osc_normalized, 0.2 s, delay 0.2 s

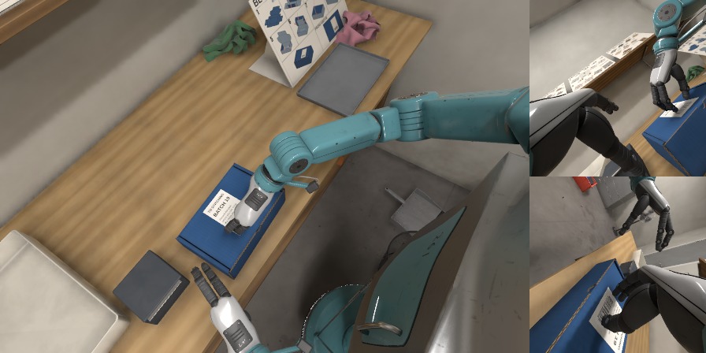R 461 7 947, 42 5 -91, -3 100 4, 39, tips 16 20 125, 21 74 126, 4 74 125. L 388 169 1002, 73 -22 -64, -62 19 -76, 96, tips 15 13 123, 21 -102 126, 4 -106 125. Base. Camera 210 173 1628, 34 -36 -87, -81 -58 -8

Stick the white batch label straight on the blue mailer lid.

[0.001, 0.003, 0.004, 0.000, 0.000, 0.000, 0.19, 0.000, 0.000, 0.000, 0.000, 0.000, 0.000, 0.000, 0.000, 0.000, 0.000, 0.000, 0.000, 0.000, 0.000, 0.000, -1.00, 0.000, 0.000, 0.000, 0.000, 0.000, 0.000, 0.000, 0.000, 0.000, 0.000, 0.000, 0.000]
